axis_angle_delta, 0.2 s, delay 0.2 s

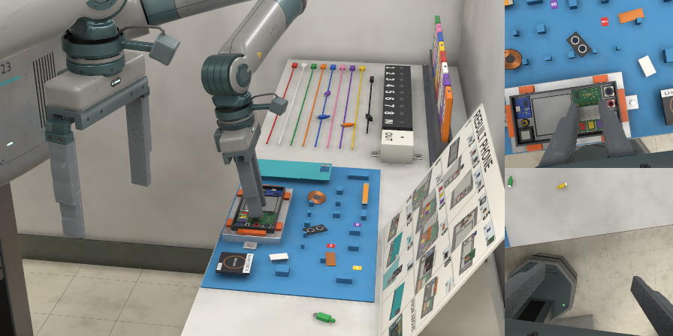R 523 -324 314, 0 0 -100, 0 -100 0, 128. L 481 175 47, 20 6 -98, 28 -96 0, 29. Base. Camera 1047 -1011 768, -39 81 -44, 90 43 -1

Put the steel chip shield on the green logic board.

right position: 0.0 0.0 0.0
left position: 0.1 0.1 -0.6; rotation: 0.66 -0.75 0.01 0.7; gripper: 2.8
base: 0.0 0.0 0.0
